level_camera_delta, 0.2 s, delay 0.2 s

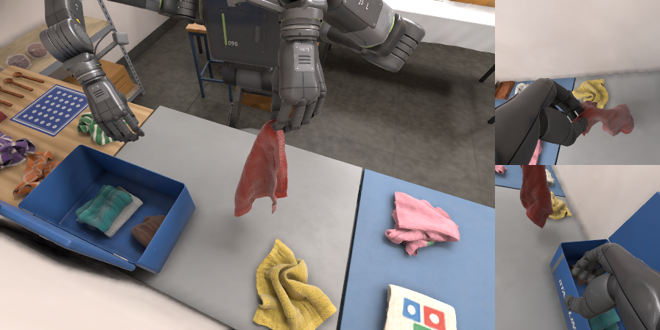R -298 460 420, 16 98 8, 43 0 -90, 34, tips 15 22 125, 21 71 125, 4 72 126, -12 72 122, -27 74 109. L 57 324 313, -15 99 2, -18 -5 98, 2, tips 19 -42 122, 21 -60 125, 3 -58 125, -12 -54 121, -28 -56 109. Base. Camera 1514, 0 84 54, 100 0 0

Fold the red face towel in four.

R500500499500500500501t500500500i500499500m500500500r500500500l500500500 L500501499500500500498t498488495i499511496m500504498r500500500 B412503498
